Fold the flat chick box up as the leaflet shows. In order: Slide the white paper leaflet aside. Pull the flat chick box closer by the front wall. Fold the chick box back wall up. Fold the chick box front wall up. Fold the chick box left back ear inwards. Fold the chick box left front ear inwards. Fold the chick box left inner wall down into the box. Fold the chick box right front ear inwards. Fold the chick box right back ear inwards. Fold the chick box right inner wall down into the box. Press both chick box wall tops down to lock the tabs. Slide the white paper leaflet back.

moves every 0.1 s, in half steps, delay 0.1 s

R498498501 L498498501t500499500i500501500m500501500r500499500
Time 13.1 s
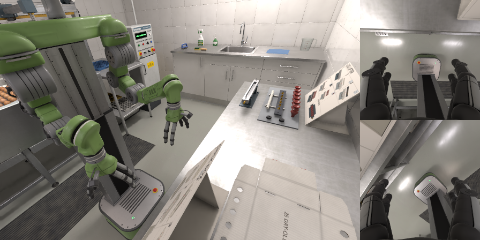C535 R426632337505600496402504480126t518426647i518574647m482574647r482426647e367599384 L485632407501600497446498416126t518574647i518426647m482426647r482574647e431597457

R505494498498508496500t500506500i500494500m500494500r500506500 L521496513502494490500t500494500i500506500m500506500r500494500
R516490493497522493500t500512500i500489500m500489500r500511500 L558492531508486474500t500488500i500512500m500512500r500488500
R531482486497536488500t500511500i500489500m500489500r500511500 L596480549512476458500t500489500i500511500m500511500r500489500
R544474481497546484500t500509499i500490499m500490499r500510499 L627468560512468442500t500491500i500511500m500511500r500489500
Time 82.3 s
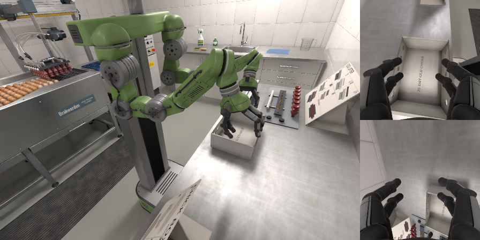C535 R547593355539588475426547548077t519453647i518546647m482547647r482453647e469587394 L566611419469574440412502547077t518550647i518457647m482458647r482540647e516589483

R488428405484500478500 L409504395489500531500t500491500i500512500m500512500r500488500
R489432409485500480500 L411506394490502528500t500491500i500512500m500512500r500488500
R489440420488500481500 L413508394492500527500t500490500i500511500m500507500r500495500
R492458440491500484500 L413510394492500527500t500488500i500506500m500506500r500495500
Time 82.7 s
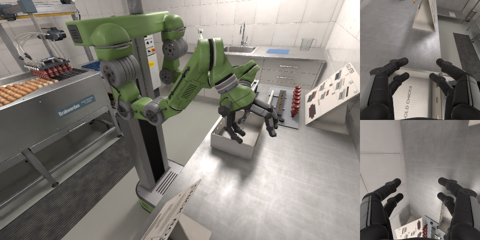C535 R545577334553578467434562542077t519453647i518546647m482547647r482453647e470585385 L546612396454561435413486548051t518538647i518471647m482472647r482526647e512593477

R494478472 L413512394494500527500t500488500i500504500m500504500
L414512396495498524500t500497499i500506499m500506499r500495499
L414514396495498524500t500491497i500516495m500517495r500484495
L416516395494498522500t500496500i500500499m500501500r500501500
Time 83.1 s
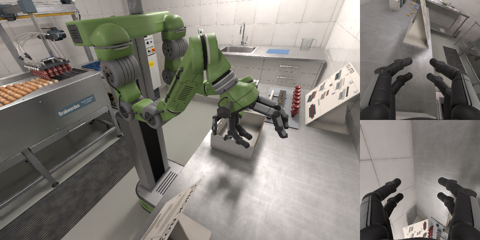C535 R545573328557574464438567541077t519453647i518546647m482547647r482453647e470585382 L528614373444549433417471548033t518528647i518479647m482478646r482521646e511596469

L417518392496496521500t500493499i500506498m500506498r500494499
R498500501 L417516392496496521500t500500501i500492502m500492502r500508502
L417518392498498520500
L419518398499498518500
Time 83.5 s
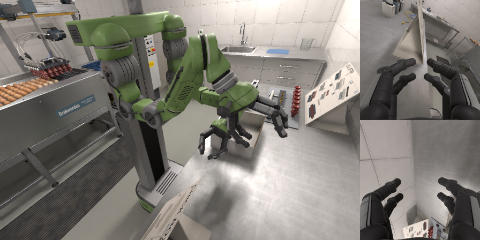C535 R545573328556574464438567541077t519453647i518546647m482547647r482453647e470585382 L510617349437537432423458548024t518522646i518481645m482481646r482519646e510597456

L429516411498496516500
L446512434498496512500
L471506469
hold
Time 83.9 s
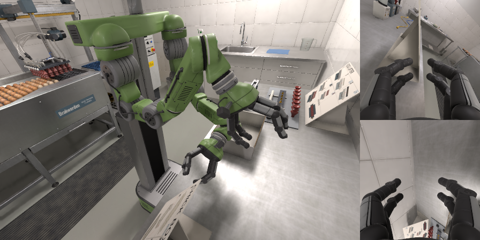C535 R544573328556574464438567541077t519453647i518546647m482547647r482453647e470585383 L497620331434530431427450547029t518523646i518477646m482477646r482523646e508596446

L499500503500500500500
Re508506494 Le500540500
Le501540502
Le499542503
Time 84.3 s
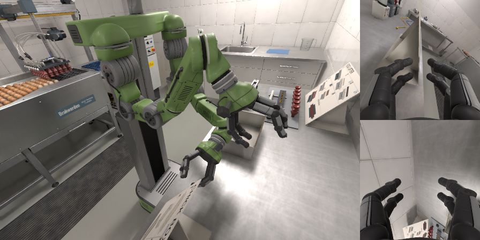C535 R545573328556574464438567540077t519453647i518546647m482547647r482453647e471586382 L497620331434530431427450547029t518523646i518477646m482477646r482523646e508596446

Le499542503
L498498505
hold
R501496506
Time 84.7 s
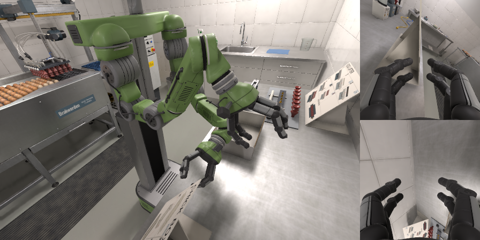C535 R544573328556574464438567541077t519453647i518546647m482547647r482453647e471586382 L496620331434530431427450547029t518523646i518477646m482477646r482523646e508596446

R501496508
hold
hold
L482500473t500499500i500501500m500501500r500499500e500478474
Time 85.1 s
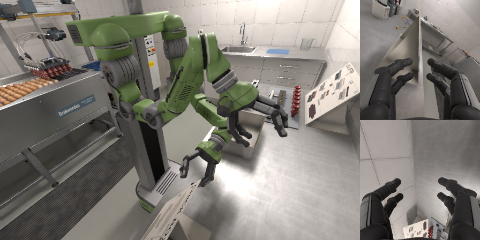C535 R545573329556574464438567541077t519453647i518546647m482547647r482453647e471585382 L496620331434530431427450547029t518523646i518477646m482477646r482523646e508596446

L466502445t500498499i500503499m500503499r500497499
L461500440t500494499i500509498m500509498r500492498
L468502451t500496500i500504500m500504500r500497500
L480498474t500501501i500499501m500500501r500501501
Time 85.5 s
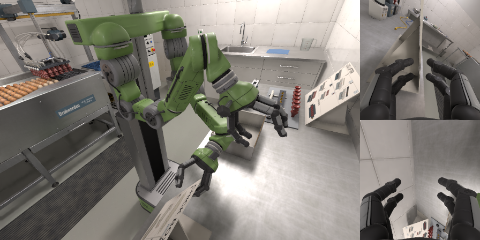C535 R545573329556574464438567541077t519453647i518546647m482547647r482453647e471585382 L490621320434530431428450548021t518519646i518482645m482482645r482518645e507590435

Lt500497499i500505499m500505499r500495499
L500498504t500500501i500500501m500500501r500500501
R499496507 Lt500498499i500503499m500503499r500498499
Lt500494499i500507498m500508498r500493498
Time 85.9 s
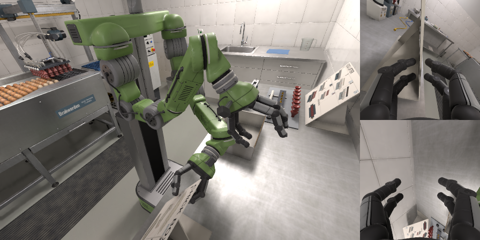C535 R545573329556574464438567541077t519453647i518546647m482547647r482453647e471585382 L488621318434530431427450547018t518517646i518484646m482484646r482517646e507590435

Lt500496501i500503501m500504501r500497501
Lt500498501
Lt500497501i500501502m500502502r500499502
Lt500495500i500504500m500505500r500496500
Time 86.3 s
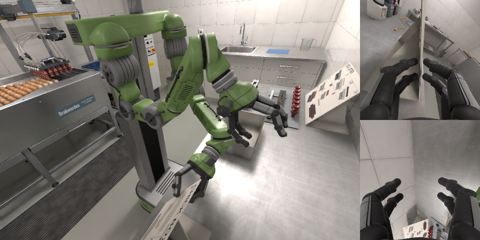C535 R545573329556574464438567541077t519453647i518546647m482547647r482453647e471585382 L488621318434530431427450547011t518513647i518487647m482488647r482514646e507590434

Lt500495500i500505500m500506500r500495500
Lt500495500i500505500m500506500r500495500
L501498506t500499500i500505500m500502500r500495500
L512498523i500505500m500501499r500495500
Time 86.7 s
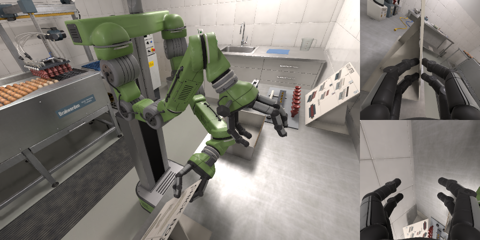C535 R545573329556574464438567541077t519453647i518546647m482547647r482453647e471585382 L489621318434530431427450547001t518509647i518492647m482492648r482509647e507590435

L524498542t500495498i500505498m500508497r500495498
L538498562t500490495i500511494m500514493r500489494
L547498574498500501500t500486494i500516491m500519491r500483491
L549498579t500487494
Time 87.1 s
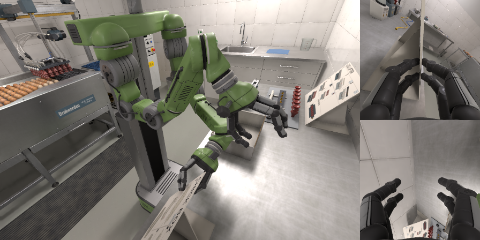C535 R545573329557574464438567541077t519453647i518546647m482547647r482453647e471585382 L495621328435530431427450547000t518508647i518494647m482494647r482508647e508594445

L548498577
L548498575
L545498574
L539498566
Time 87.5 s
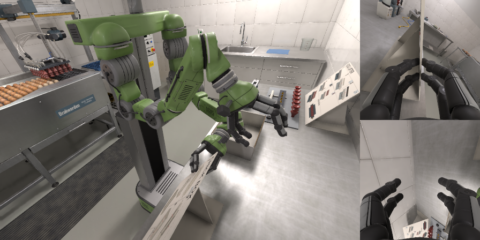C535 R545573329556574464438567541077t519453647i518546647m482547647r482453647e471585382 L506621344435530430427451547000t518507647i518494646m482494647r482508646e510598457

L530498550t500491496i500512494m500513494r500488494
L516498528t500497499i500504498m500505498r500496498
Lt500501500i500499500m500499500r500501500
Lt500501500i500499500m500499500r500501500
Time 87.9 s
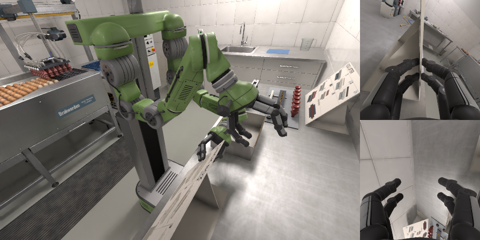C535 R545573329556574464438567541077t519453647i518546647m482547647r482453647e471585382 L511621353435530430427450547000t518508647i518493647m482493647r482509647e510599461

Lt500502500i500498500m500498500r500501500
L499498503t500502500i500498500m500498500r500502500
Lt500505500i500494500m500493500r500505500
Lt500510500i500489500m500488500r500510500
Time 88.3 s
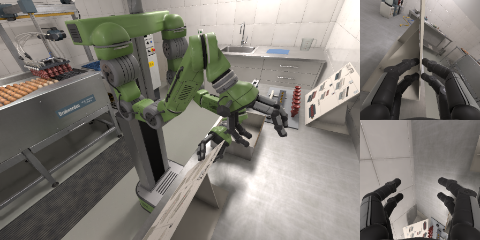C535 R545573329556574464438567541077t519453647i518546647m482547647r482453647e471585382 L511621353434530431427450547005t518511647i518490647m482491647r482511647e510599461

hold
hold
hold
hold
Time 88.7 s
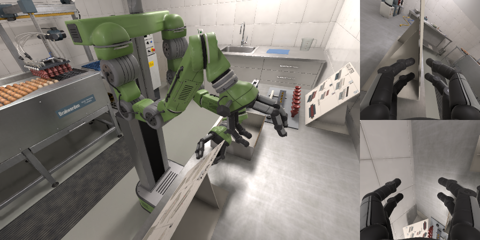C535 R545573329556574464438567541077t519453647i518546647m482547647r482453647e471585382 L511621353434530430427450547024t518520647i518480647m482480647r482520647e510599461

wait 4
L500496504
hold
L500498504
hold
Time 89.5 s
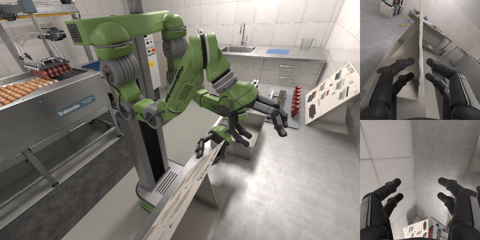C535 R545573329556574464438567541077t519453647i518546647m482547647r482453647e471585382 L512620353434530430427450547024t518520647i518480647m482479647r482520647e510599461

hold
L515498530t500502500i500498500m500499500r500502500
L533496557501500497500t500507500i500492500m500493500r500507500
L544490568502498490500t500512500i500487500m500488500r500513500
L547478569500498480500t500516500i500484500m500484500r500516500
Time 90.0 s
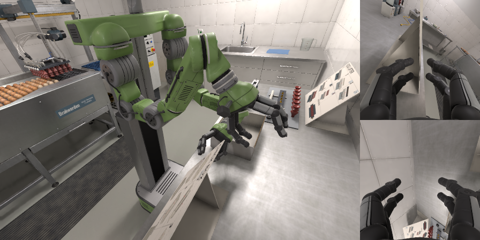C535 R545573329557574464438567541077t519453647i518546647m482547647r482453647e471585382 L517620360435531430426451547033t518525647i518476647m482476647r482524647e510599467

L555472578501498471500t500517499i500482499m500482499r500518499
L565470585503496466500t500517499i500482499m500481499r500518499e497492538
L570470587504496463500t500515500i500484500m500484500r500516500
L571472589504496459500m500490500
